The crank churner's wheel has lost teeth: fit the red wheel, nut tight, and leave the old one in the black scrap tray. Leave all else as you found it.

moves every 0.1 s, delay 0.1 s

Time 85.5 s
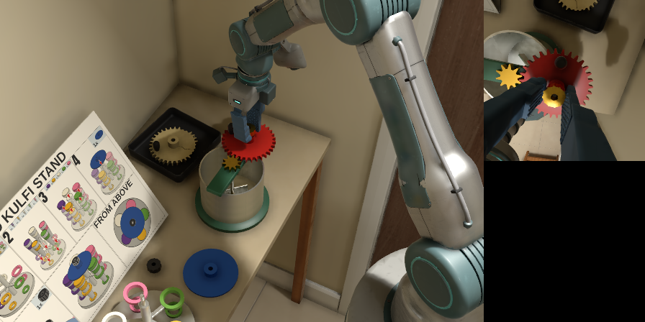C550 R505769494500600500564500577027e544639435

hold
hold
hold
R500499499500500500510
R500499499500500500509
hold
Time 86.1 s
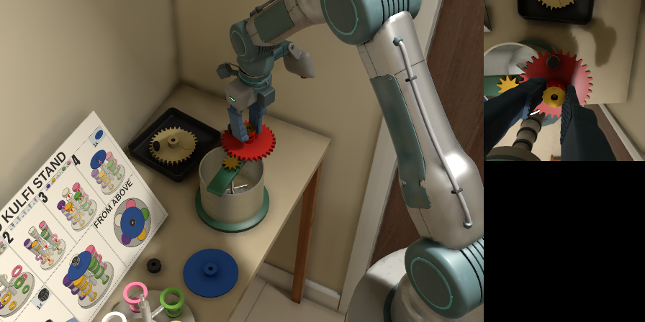C550 R506769493500600500573500569027e544639435

hold
R500498499500496500500
R500498500500490500500
R499497502500477500500
R497495503500461500500
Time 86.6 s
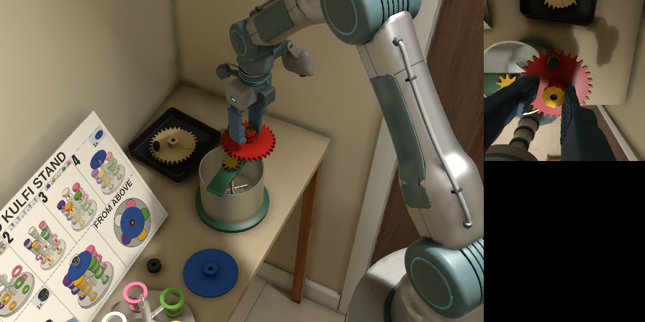C550 R505769494500600500566500575036e544640436

R494495502500448500500
R492496501501442500500
R492499499501441500500
R493500497501441500500
R494501495500447500500
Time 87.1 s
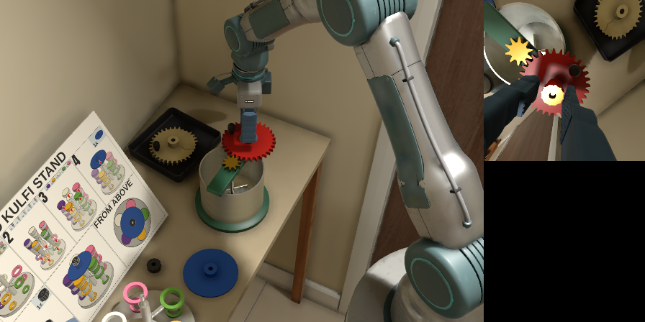C550 R502768495500600500477500597036e542641436

R496502495500458500500
R497501496500473500500
R499500498500487500500
hold
hold
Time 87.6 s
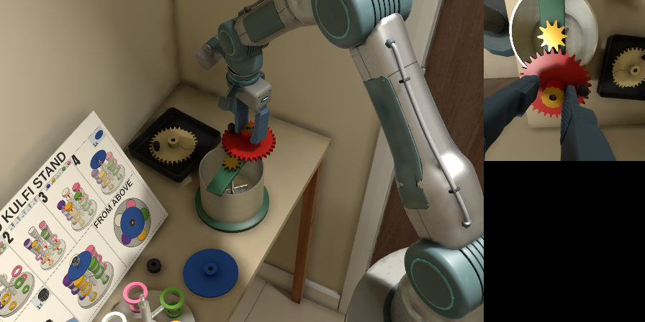C550 R500769494500600500430500571036e541641436

hold
R500499498500501500464
hold
hold
hold
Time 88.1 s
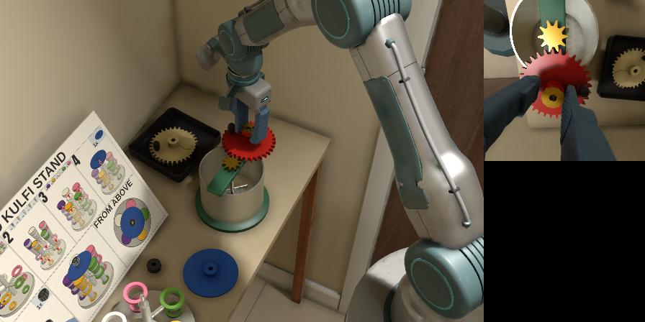C550 R500769494500600499431501572027e541641436

R500498500
hold
R501498500501504500500
R502498500500512500500
R503498501500525500500
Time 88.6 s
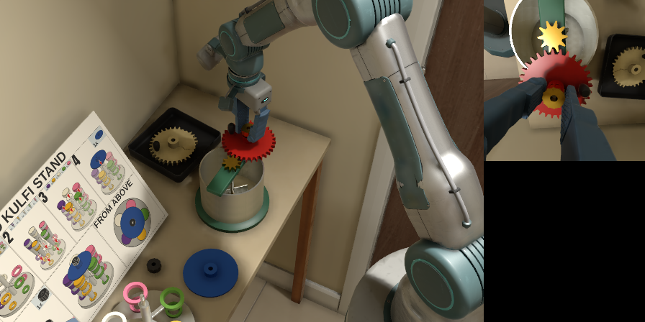C550 R501769494500600500436500577027e541641436

R505498501500540500500
R507498501500548500500
R507498500500550500500
R507498499500546500500
R506498498500540500500
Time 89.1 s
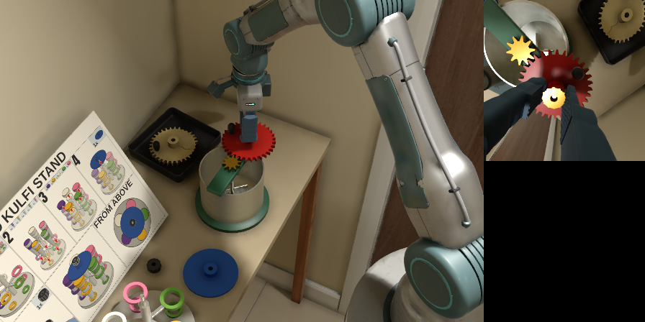C550 R503769495500600500509500600027e543640436

R506498497500534500500
R505498497500531500500
R505498496500527500500
R504498496500521500500
R502498497500514500500
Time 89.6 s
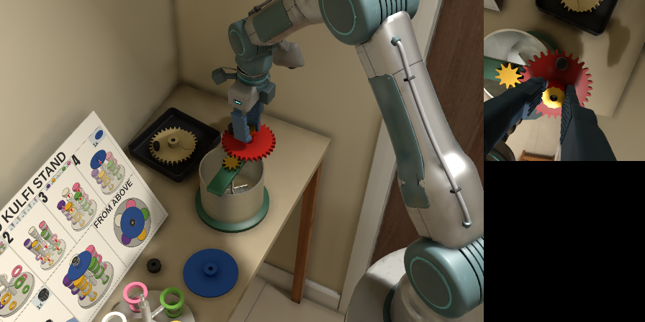C550 R505769494500600500556500583027e544639435

hold
R500498498500503500500
hold
hold
R500498498500501500518
hold
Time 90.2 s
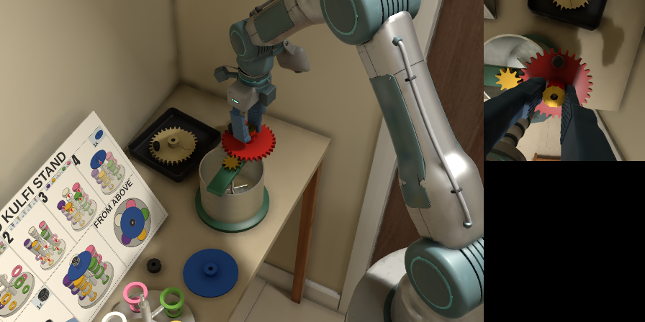C550 R505769494500600500561500580027e544639435

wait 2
R500499498
hold
R500498498
R501497499
R501493499
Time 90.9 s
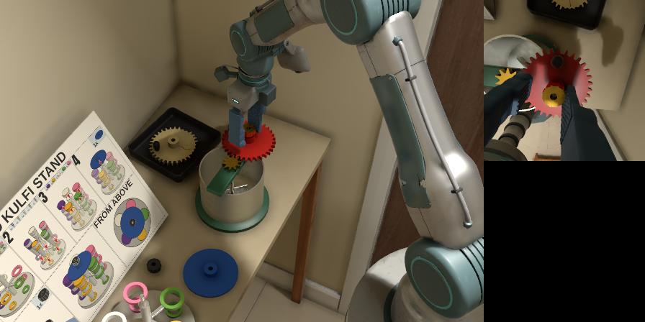C550 R505769494500600500561500579045e544639435

R501486500
R502478499500497500500
R503472495500491500500
R506468489500481500500
R509468482500468499500
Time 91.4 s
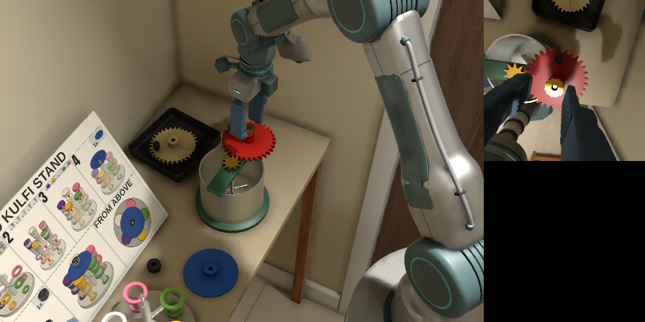C550 R506760493500600500554500584045e548634430

R511469477500459499500
R511470473500455499500
R510474476500461500500
R507481482500471500500
R504490490499483500500
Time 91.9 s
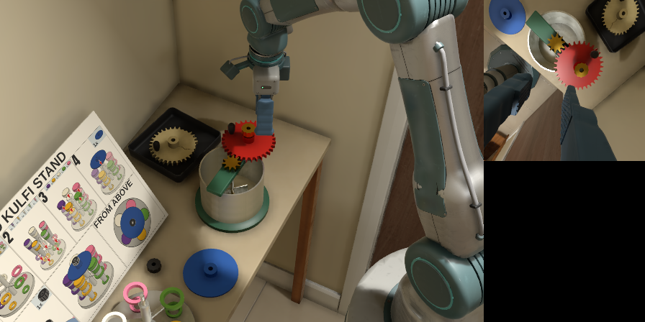C550 R511745482500600501489499599045e555624417

R502495495
hold
R501499499500500500500
hold
hold
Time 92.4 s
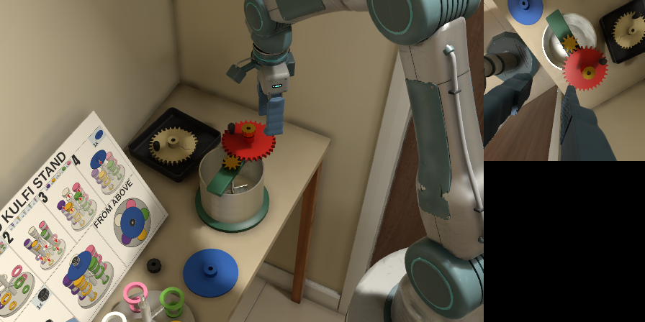C550 R512744481500600500479500598045e555624417

hold
hold
hold
hold
hold
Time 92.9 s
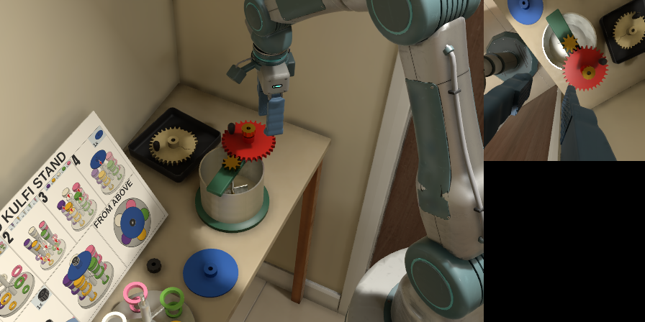C550 R512744481500600500479500598045e555624417

done
